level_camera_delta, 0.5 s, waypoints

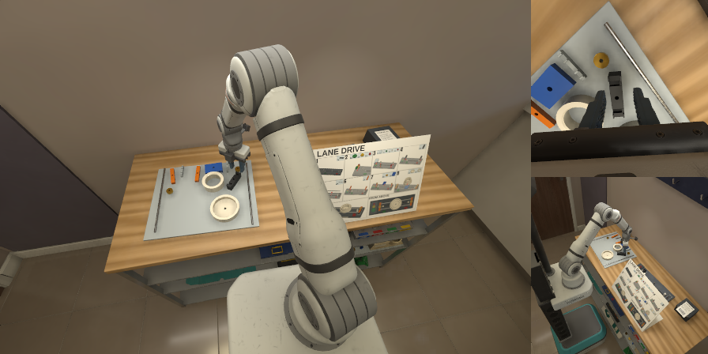R -116 677 588, 1 100 0, 91 0 -42, 37. Base. Head -9 52. Camera 763, 0 78 62, 100 0 0

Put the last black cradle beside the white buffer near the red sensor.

R491512499500500501500 B501500499 E499500
